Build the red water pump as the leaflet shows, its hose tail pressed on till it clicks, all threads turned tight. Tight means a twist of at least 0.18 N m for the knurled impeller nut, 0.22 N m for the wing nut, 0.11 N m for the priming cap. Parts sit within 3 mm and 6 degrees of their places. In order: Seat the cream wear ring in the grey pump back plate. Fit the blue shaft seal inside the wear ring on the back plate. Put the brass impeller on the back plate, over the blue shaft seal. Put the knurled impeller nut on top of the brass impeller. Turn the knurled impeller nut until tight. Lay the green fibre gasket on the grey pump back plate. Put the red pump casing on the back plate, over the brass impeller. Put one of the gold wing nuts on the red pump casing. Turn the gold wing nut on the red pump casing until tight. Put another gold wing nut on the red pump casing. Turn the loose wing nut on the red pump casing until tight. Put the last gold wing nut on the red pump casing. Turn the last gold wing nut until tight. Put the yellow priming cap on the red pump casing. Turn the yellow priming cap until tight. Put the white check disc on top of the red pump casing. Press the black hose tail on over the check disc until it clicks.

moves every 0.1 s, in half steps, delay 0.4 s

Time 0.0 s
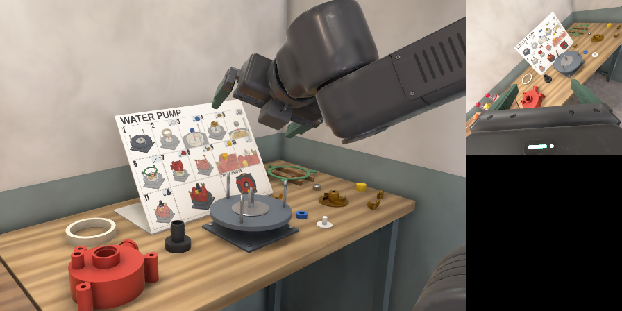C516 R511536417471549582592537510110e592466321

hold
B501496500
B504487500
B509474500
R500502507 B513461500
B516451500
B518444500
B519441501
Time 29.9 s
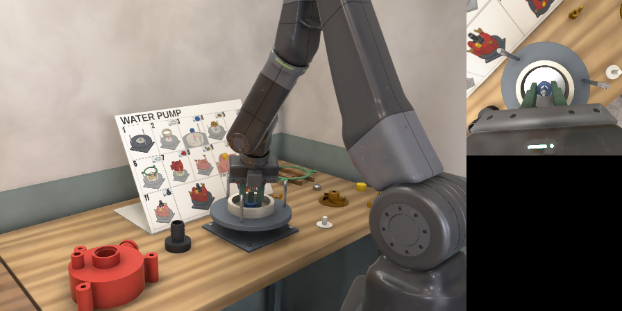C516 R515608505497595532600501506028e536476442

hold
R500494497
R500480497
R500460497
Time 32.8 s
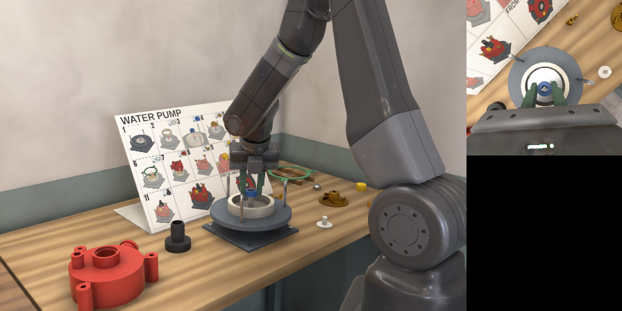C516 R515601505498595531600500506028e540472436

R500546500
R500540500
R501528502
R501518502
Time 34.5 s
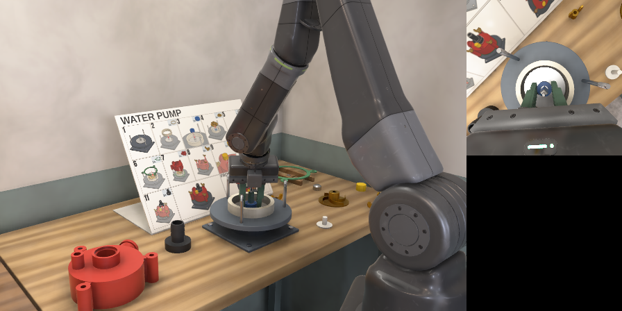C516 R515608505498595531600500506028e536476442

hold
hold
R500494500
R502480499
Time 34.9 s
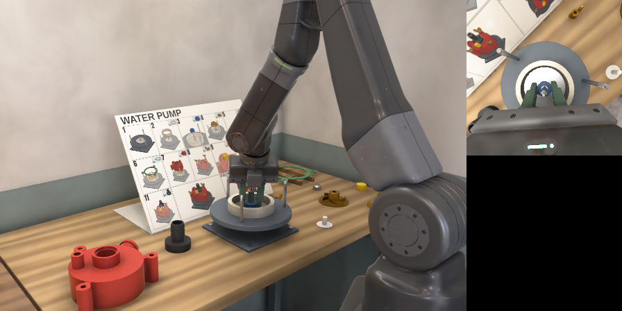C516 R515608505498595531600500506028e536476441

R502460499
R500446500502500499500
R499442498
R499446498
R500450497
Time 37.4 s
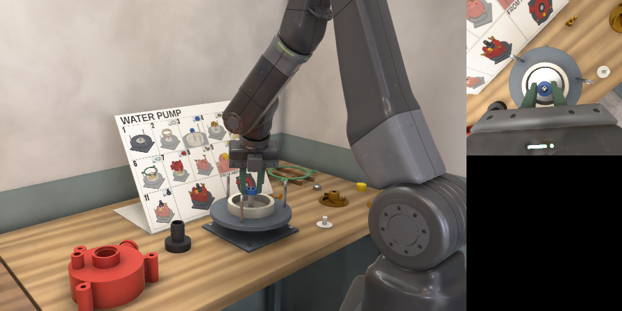C516 R515600505498595531600501506028e541471435

R499520498
R499536498
R500544500
R500540500
R500528500
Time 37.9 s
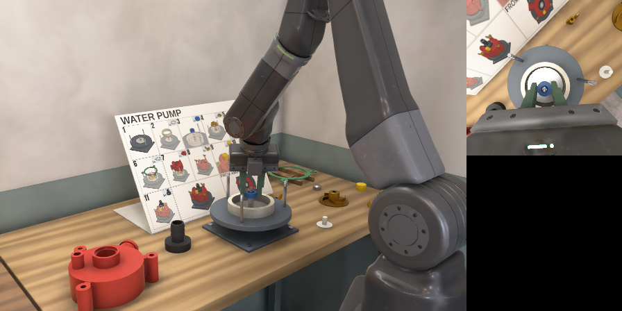C516 R515601505497595531600501506028e540472437

R500518500500500500500
R499512498
R499508498
R500506497
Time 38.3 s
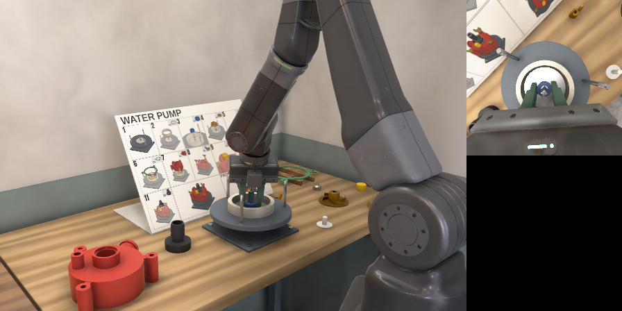C516 R515608505498595531600500506028e536475441

hold
hold
R499510498
R499514498
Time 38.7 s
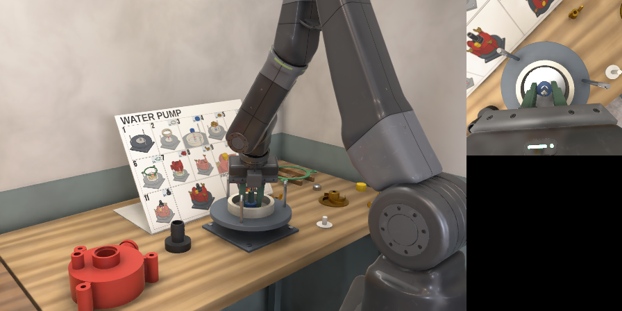C516 R515608505498595531600500506028e536476441

R500520500
R498526501
R498528501
R498526501
R500518500
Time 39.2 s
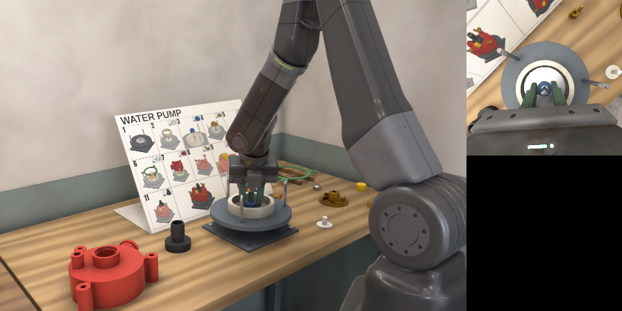C516 R515608505498595531600500506028e536476442

R500508497
R500506497
hold
hold
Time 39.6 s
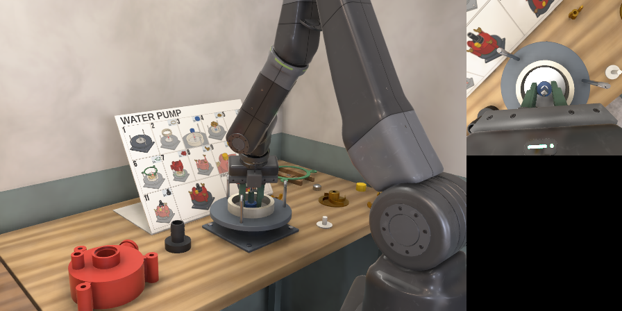C516 R515608505498595531600500506028e536476442

R499494498
R499480498
R499460498
R499446498
R499440498
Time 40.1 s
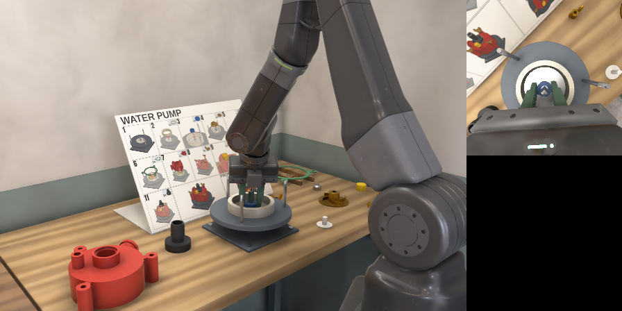C516 R515608505498595531600500506028e536476441

R499438496
R499450496
R500470497
R500494500
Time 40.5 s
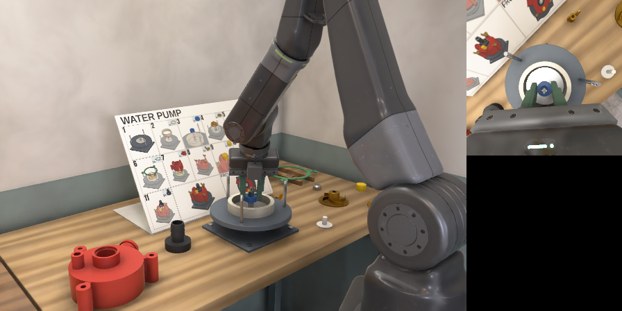C516 R515602505498595530600500506028e539473437

hold
hold
hold
R503510500
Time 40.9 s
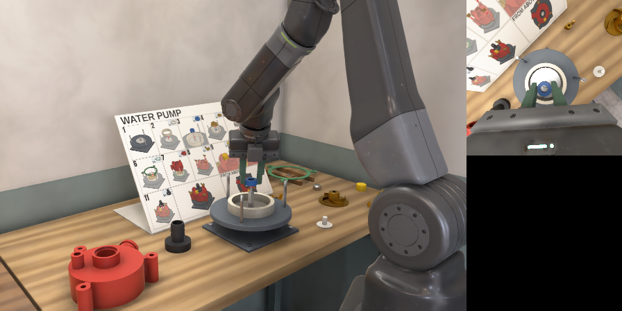C516 R515593505498595531600501506028e544469431

R504524499
R504534499
R502536499
R500538497
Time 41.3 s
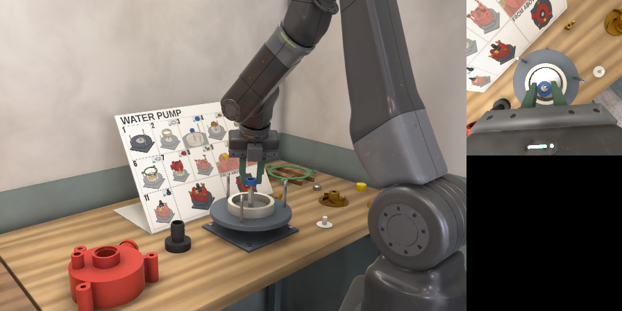C516 R515593505498595531600501506028e544469432

R502538499
R502540499
R502538499
R502532499
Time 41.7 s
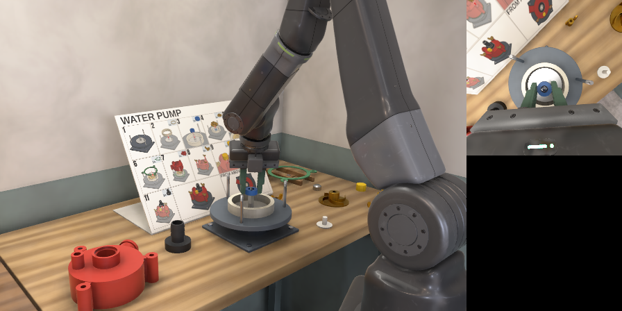C516 R515600505498595531600501506028e541471436

R500526500
R501522502
R501522502
R501514502
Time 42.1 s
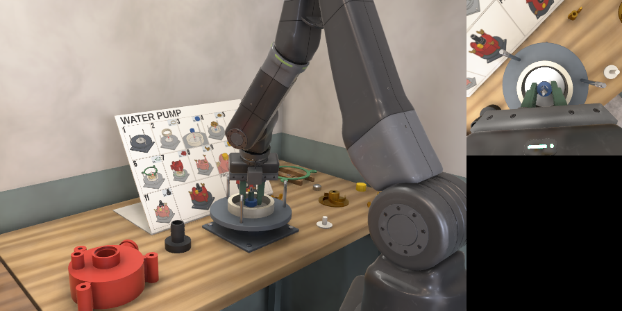C516 R515607505498595531600501506028e537475440

R502506499
R502504499
hold
hold
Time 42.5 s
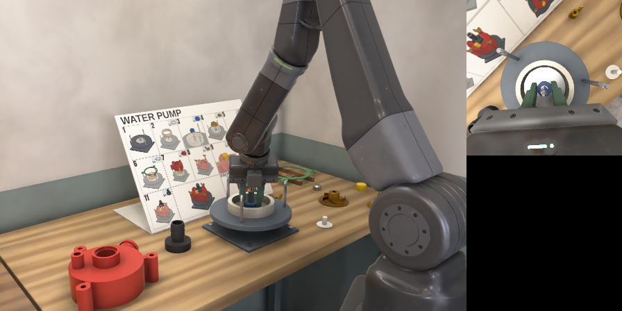C516 R515608505498595531600500506028e536476442

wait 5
R502504499500500500519
hold
hold
hold
hold
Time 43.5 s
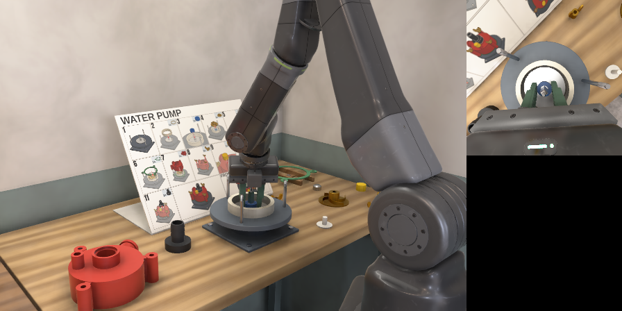C516 R515608505498595531600500506028e536475441

hold
R504492499
R506472501
R508440504503502500500
R513410508503506500500
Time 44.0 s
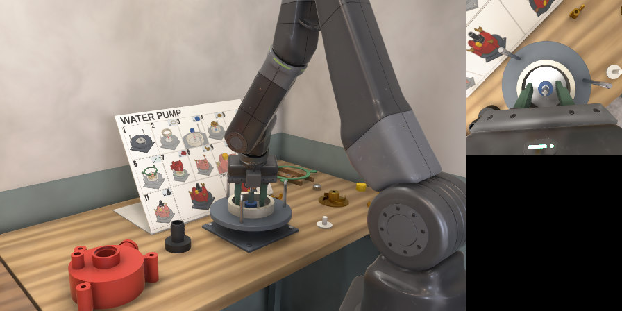C516 R514608505498595531600500506046e536475441

R533406523508510501500
R565430550518516504500
R590458568522522504500
R599478577521526502500
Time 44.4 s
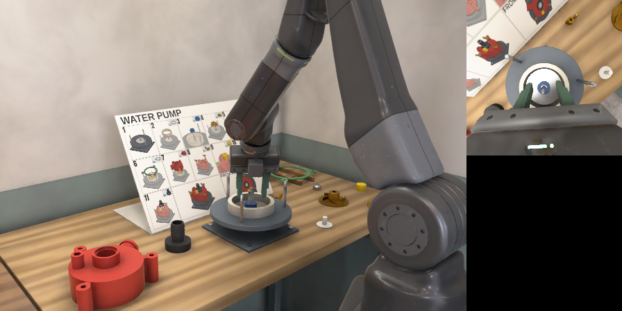C516 R516600506498595532600500505047e540473437

R602490578516528498500
R604498574507530495500
R603504572502530496500
R603512572501530494500
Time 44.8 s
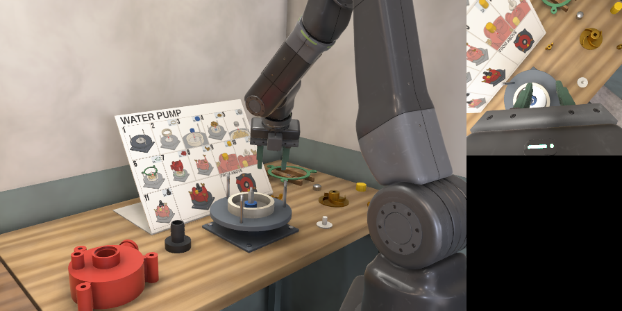C516 R530586517501590543600503492047e550467432

R601524570501530494500
R598540565499530496500
R585558557499528498500
R563576544502524499500
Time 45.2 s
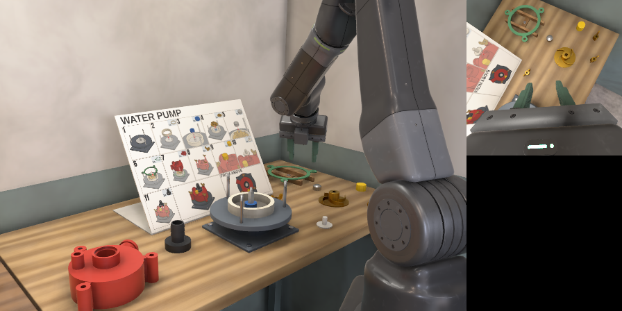C516 R552586533512588545596502471047e555470441

R540576525506518498500
R518560512506510498500
R506538501504506499500
R500516500
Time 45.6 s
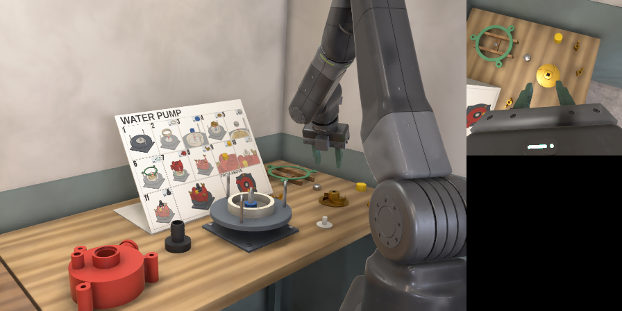C516 R571596547523588541588500452047e559478456

R500504497500500500500
hold
hold
R509520513500500500509
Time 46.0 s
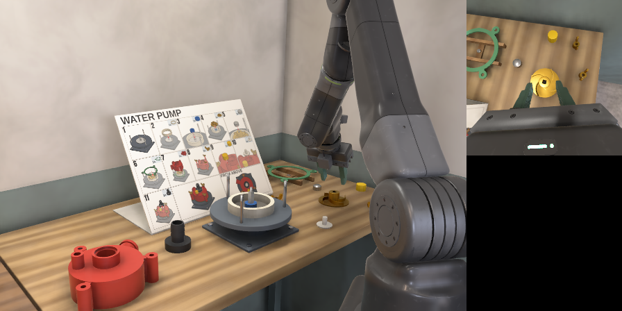C516 R575607549527587542584500445047e560485467

R515540524
R514550520
R505542507
R502528499
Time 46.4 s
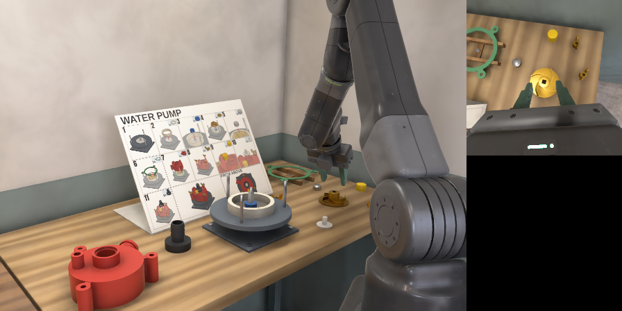C516 R575608550527587542584500446047e560486468

R500514497
R500504497
hold
hold
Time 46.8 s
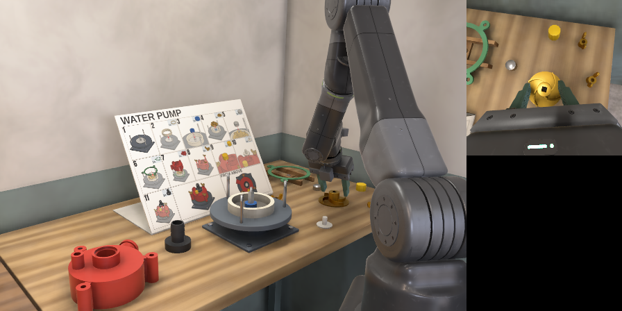C516 R577618553527587541584500446056e561492475

R500498497500500500468
hold
hold
hold
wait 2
